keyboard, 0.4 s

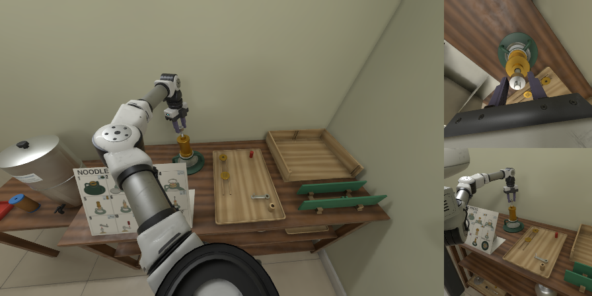R -209 441 616, 0 100 0, 46 0 89, 40. Base. Camera 703, 0 69 73, 100 0 0

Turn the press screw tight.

> q48
